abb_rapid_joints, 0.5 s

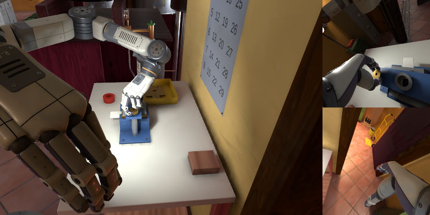R joints 96 13 -57 79 55 -106 52, 624 -35 398, 0 0 -100, 100 0 0, 96, tips 15 -12 123, 21 106 124, 4 106 125, -13 107 122, -28 104 102. L joints 102 73 -113 80 132 -92 -110, 444 438 127, -1 -3 -100, 39 92 -3, 21, tips 16 -30 123, 24 -65 125, 5 -67 125, -10 -43 56, -22 -42 51. Torso joints 641. Base. Camera 785 -161 598, -30 77 -56, 92 38 3
T_ROB_R: MoveAbsJ [96.5,13.0,-57.0,78.9,54.6,-105.7,52.0], vmax, fine, tool0;
T_ROB_R: g_MoveTo 96.0;
T_ROB_R: Set_thumb [15.0,-12.0,123.1];
T_ROB_R: Set_index [21.1,105.6,124.2];
T_ROB_R: Set_middle [4.0,106.3,125.3];
T_ROB_R: Set_ring [-12.5,106.7,121.6];
T_ROB_R: Set_little [-28.1,104.4,102.2];
T_ROB_L: MoveAbsJ [101.8,73.0,-113.0,79.8,132.2,-92.0,-110.2], vmax, fine, tool0;
T_ROB_L: g_MoveTo 20.9;
T_ROB_L: Set_thumb [15.8,-29.9,123.5];
T_ROB_L: Set_index [24.2,-64.6,124.7];
T_ROB_L: Set_middle [5.4,-67.1,124.7];
T_ROB_L: Set_ring [-10.0,-42.9,56.0];
T_ROB_L: Set_little [-22.0,-41.7,50.7];
Set_torso [640.9];
Set_base [0.0,0.0,0.0];

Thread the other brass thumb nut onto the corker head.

T_ROB_R: MoveAbsJ [96.9,12.7,-56.9,78.4,54.7,-105.9,51.8], vmax, fine, tool0;
T_ROB_L: MoveAbsJ [102.9,60.5,-116.9,77.2,119.7,-109.8,-147.4], vmax, fine, tool0;
T_ROB_L: g_MoveTo 7.5;
T_ROB_L: Set_thumb [15.8,-31.0,123.5];
T_ROB_L: Set_index [24.2,-64.6,125.8];
T_ROB_L: Set_middle [5.4,-66.2,124.7];
T_ROB_L: Set_ring [-10.4,-42.2,56.3];
T_ROB_L: Set_little [-21.5,-41.7,51.0];
Set_torso [637.8];
